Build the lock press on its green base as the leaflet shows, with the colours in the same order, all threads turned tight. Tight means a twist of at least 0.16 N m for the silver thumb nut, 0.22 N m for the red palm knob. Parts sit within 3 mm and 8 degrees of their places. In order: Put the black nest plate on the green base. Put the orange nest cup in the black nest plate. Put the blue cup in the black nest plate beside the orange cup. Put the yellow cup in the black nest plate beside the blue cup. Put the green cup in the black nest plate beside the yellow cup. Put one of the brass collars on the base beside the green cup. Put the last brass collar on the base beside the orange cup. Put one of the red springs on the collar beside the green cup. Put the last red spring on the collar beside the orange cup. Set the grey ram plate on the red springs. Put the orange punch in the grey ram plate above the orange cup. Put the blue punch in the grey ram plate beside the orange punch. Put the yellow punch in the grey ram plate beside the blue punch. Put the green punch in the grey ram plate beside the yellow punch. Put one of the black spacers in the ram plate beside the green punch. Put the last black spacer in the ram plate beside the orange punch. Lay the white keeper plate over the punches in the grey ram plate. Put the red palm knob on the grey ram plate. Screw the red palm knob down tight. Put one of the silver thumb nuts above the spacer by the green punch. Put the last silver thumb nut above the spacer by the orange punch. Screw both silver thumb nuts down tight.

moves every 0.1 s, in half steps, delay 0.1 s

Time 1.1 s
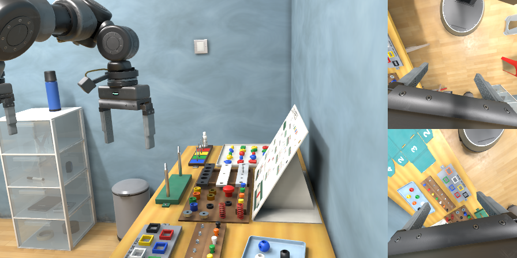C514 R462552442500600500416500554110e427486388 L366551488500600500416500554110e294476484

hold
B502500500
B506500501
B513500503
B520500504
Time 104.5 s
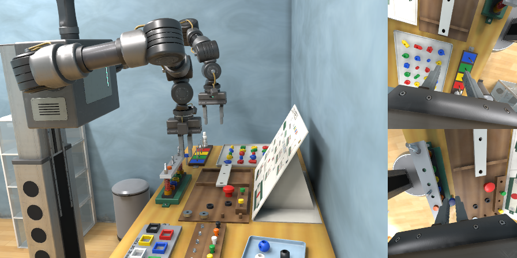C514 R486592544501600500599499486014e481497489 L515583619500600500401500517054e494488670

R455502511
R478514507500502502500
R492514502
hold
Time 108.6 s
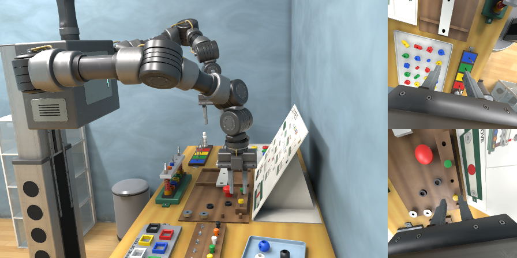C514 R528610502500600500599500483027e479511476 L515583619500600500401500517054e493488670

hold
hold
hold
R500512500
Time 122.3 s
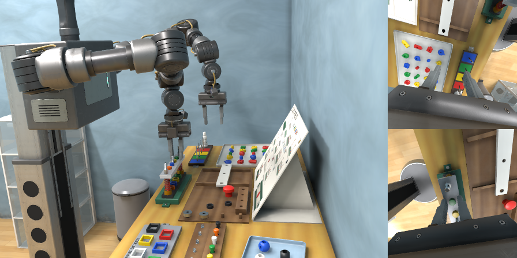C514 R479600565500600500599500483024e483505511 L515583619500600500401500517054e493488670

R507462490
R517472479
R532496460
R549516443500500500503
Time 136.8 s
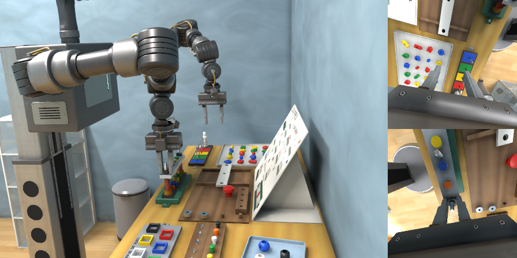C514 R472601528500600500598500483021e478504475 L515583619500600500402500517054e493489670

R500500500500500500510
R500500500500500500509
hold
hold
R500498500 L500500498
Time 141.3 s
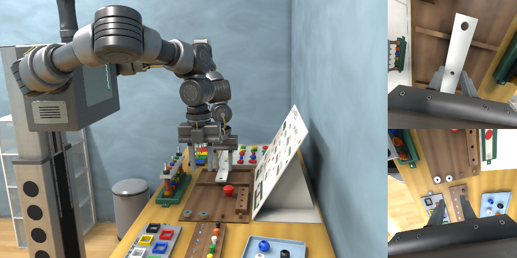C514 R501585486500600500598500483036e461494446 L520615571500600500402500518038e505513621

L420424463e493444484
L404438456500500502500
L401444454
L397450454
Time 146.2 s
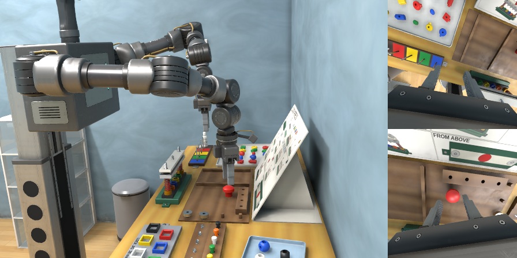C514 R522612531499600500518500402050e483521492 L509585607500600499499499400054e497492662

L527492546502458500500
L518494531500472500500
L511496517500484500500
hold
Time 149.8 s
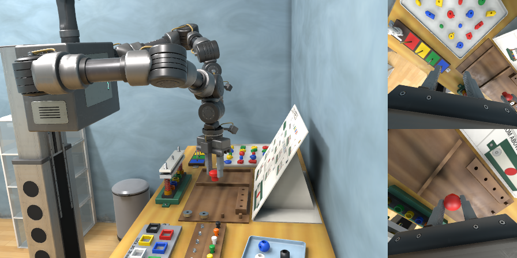C514 R510608536500600500576500435036e482513489 L515583619500600500534500406054e494493671

R449466521500416502500
R449466523500416502500
R451466523500418500500
R451466523500416500500
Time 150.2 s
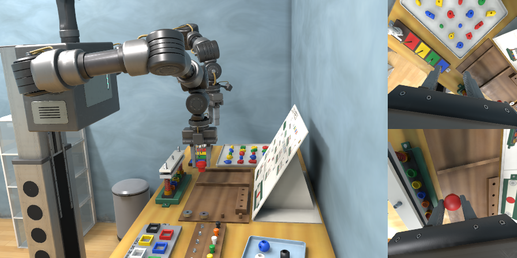C514 R500601541500600500600500492036e482505490 L515583619500600500534500406054e494493671

R451466521500418502500e495456518
R449466521500416502500e493452518
R449468521500418500500
R449466523500416500500
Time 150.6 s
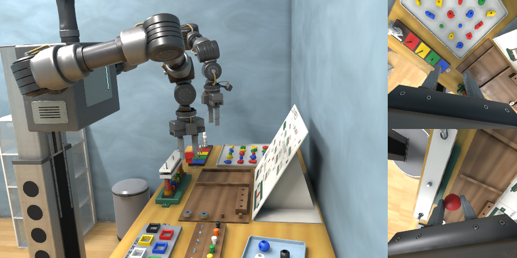C514 R489593546500600500587500550036e481496493 L515583619500600500534500406054e494492671

R451466521500420502500
R455472519500424502500
R461482518500434500500
R473498512500456500500
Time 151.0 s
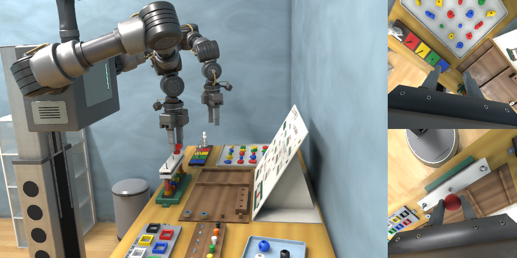C514 R479587550500600500546500589036e479488497 L515583619500600500534500406054e494493671

R486510507500476500500
R494510502500490502500
R498504500
hold
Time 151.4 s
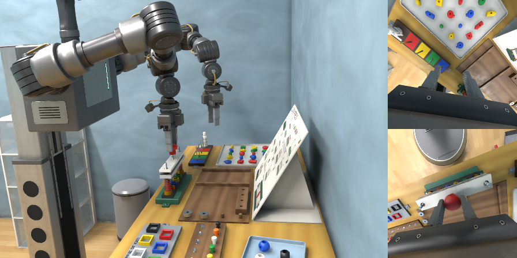C514 R476588551500600500530500595036e479488499 L515583619500600500534500406054e494493671

hold
R500508500
R500516500500500498500
R498520500
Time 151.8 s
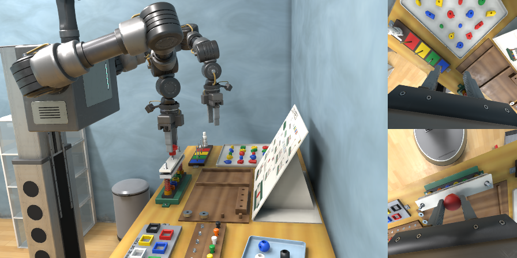C514 R476589551500600500531500595036e479488499 L515583619500600500534500406054e494493671

R498516500
R500510500
hold
R500502500
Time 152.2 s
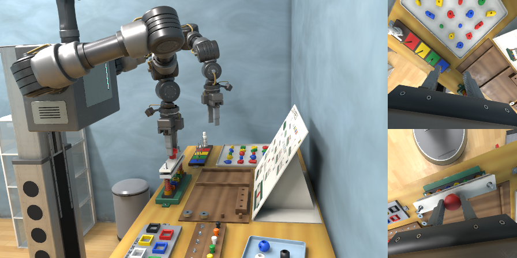C514 R476592551500600500531500595036e480491500 L515583619500600500534500406054e494493671

L500500500
R500502500502508500500
R500502500502550500500
R500502500502596500500e502510496
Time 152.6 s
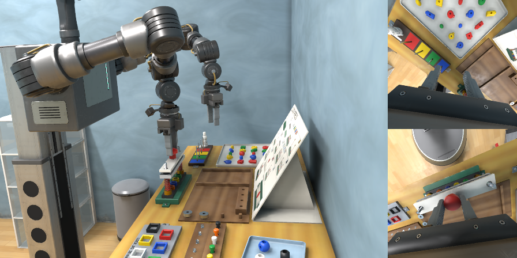C514 R476592551500600500536500593036e480491500 L515583619500600500534500406054e494493671

R500502500502620500500
R500502500500626500500
R500502500500624500500
R500502500500626500500
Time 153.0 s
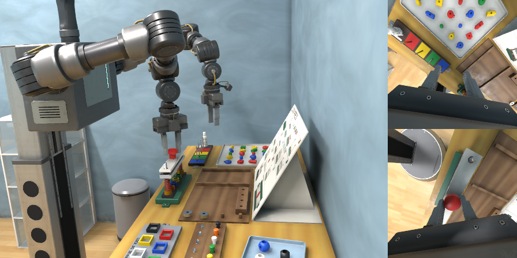C514 R476592551500600500594500535036e481493499 L515583619500600500534500406054e494492671

R500502500500626500500
R500502500500624500500e502514496
R500502500500624500500
R500502500500624500500
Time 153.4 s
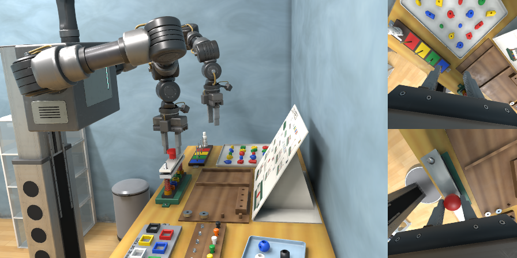C514 R476592551500600500586500448036e481497497 L515583619500600500534500406054e494492671

R500502500500624500500e500496502
R500502500500626502500e498488506
R498502500500624502500
R498502500500624500500
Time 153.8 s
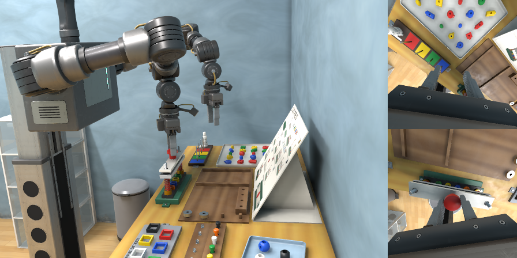C514 R476592551500600500514500401036e481497497 L515583619500600500534500406054e494492671

R498502500500624502500e500502500
R498502500500624502500e498488508
R498502500500626502500
R498502500500626502500
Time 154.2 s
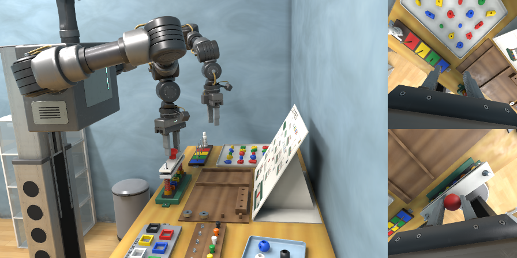C514 R476592551500600500431500427036e481497497 L515583619500600500534500406054e494493671

R500502500502624502500e502518492
R500502500502624502500e498494504
R500502500500624500500e498486506
R500502500500624500500
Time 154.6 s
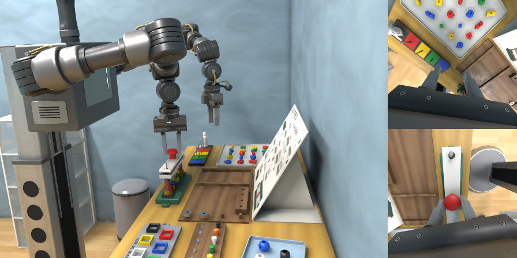C514 R476592551500600500400500508036e481498497 L515583618500600500534500406054e494492671

R500502500502626500500
R500502500502616502500
R500502500502574500500
R500502500502528500500
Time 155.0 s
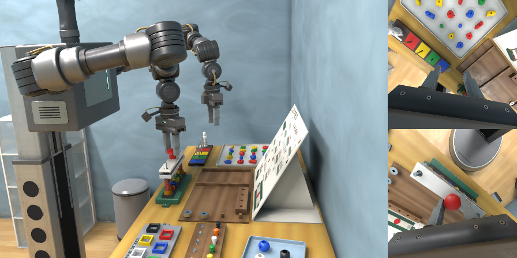C514 R476592551500600500440500580036e482499496 L515583619500600500534500406054e494493671

hold
hold
R500502500502500500510
hold
hold
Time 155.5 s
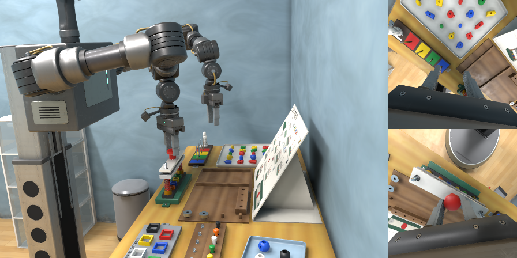C514 R476592551500600500444500583036e482500496 L515583619500600500534500406054e494493671

R500502500
R500500500500490500500e500494502
R500500500500450500500e498486506
R500498502500406500500
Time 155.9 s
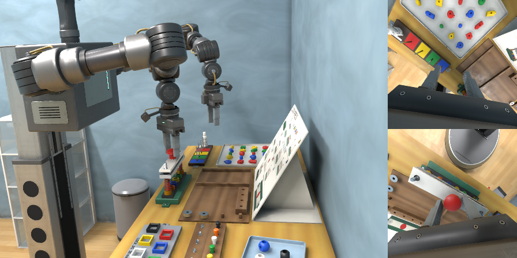C514 R476593551500600500442500582046e482500496 L515583619500600500534500406054e494492671

R500500500500382500500
R500498500500374500500
R500500500500374500500e498482508
R500500500500376500500
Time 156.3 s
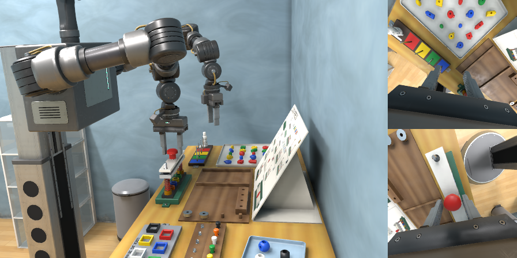C514 R476593551500600500402500519046e481497497 L515583619500600500534500406054e494493671

R500500500500376500500
R500498500500376500500e495480510
R500498498500376500500
R498500500502376500500
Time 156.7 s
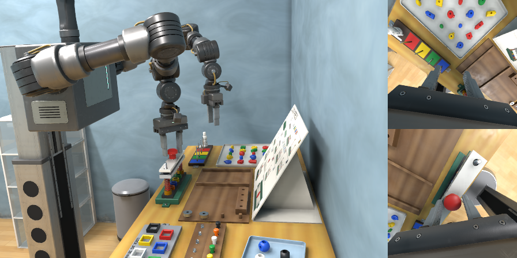C514 R476593551499600500424499435046e481494499 L515583619500600500534500406054e494492671

R498500500502376500500
R500500498500374498500e495480510
R500500500500376498500
R500500500500378500500
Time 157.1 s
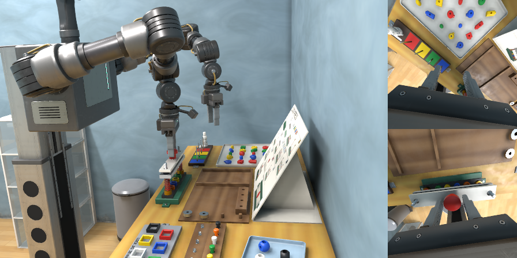C514 R476593551500600500504500400046e480490500 L515583619500600500534500406054e494492671

R498500500500376500500e496484508
R500498498500376500500
R500498500500376500500e493480512
R500500500500376500500
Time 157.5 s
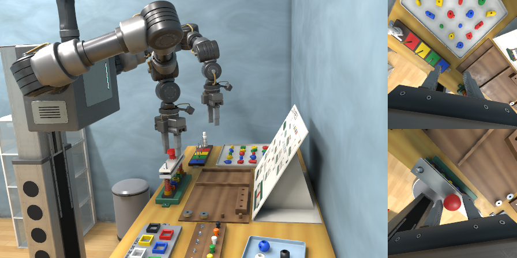C514 R476592551500600500580500440046e479487502 L515583619500600500534500406054e494492671

R500500500500376500500
R500500500500376500500e493480512
R500500500500376500500
R498498500500376500500
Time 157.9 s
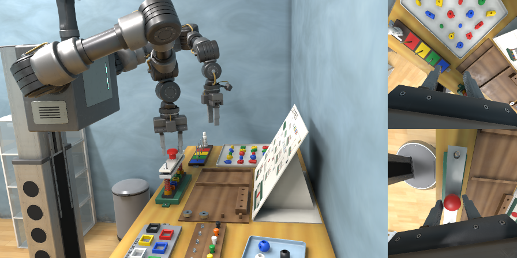C514 R476593551500600500597500525046e478483504 L515583619500600500534500406054e494492671

R498498500500378500500
R500500500500384500460e493484510
R502500500500426500460
R500500500500470500460
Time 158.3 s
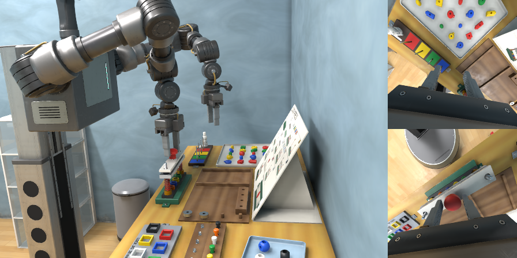C514 R476592551501600500543500590046e476480507 L515583619500600500534500406054e494493671

R498500500500496502463
R498500500500508502500
R498500500500550500500
R498500500500596500500
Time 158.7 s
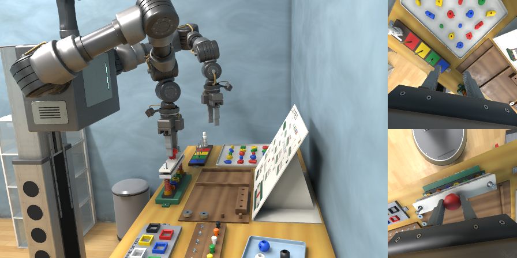C514 R476592551500600500533500595036e476479507 L515583619500600500534500406054e494493671

R500500500500618500500e507514490
R500500500502624500500
R500500500500624500500
R500500500500624500500e504512492
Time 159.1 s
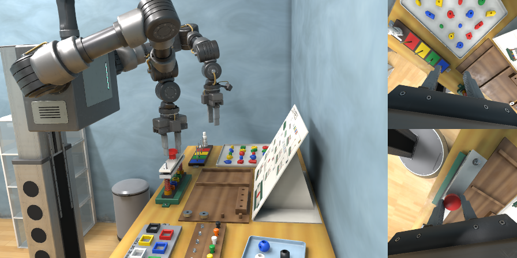C514 R476592551500600500589500545036e477482505 L515583619500600500534500406054e494492671

R500500500500624500500
R500500502500626500500
R500500502500624500500
R500500500500622500500e505514490
